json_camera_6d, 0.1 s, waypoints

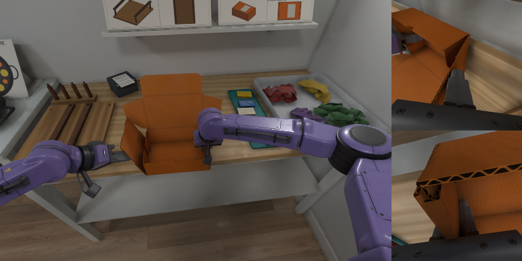R 38 64 726, -4 40 92, -99 8 -8, 13. L -221 82 593, 50 7 86, -82 35 45, 0. Base. Head -7 46. Camera 1403, 0 -70 -71
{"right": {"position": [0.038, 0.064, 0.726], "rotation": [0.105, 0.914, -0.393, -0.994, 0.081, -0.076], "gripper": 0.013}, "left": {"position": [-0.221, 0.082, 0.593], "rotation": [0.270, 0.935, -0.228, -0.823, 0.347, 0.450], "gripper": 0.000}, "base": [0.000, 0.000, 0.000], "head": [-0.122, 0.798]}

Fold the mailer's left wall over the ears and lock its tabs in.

{"right": {"position": [0.038, 0.071, 0.736], "rotation": [0.105, 0.921, -0.375, -0.993, 0.080, -0.081], "gripper": 0.004}, "left": {"position": [-0.235, 0.040, 0.632], "rotation": [0.252, 0.906, -0.341, -0.784, 0.398, 0.477], "gripper": 0.000}, "base": [-0.001, 0.000, -0.001], "head": [-0.124, 0.798]}
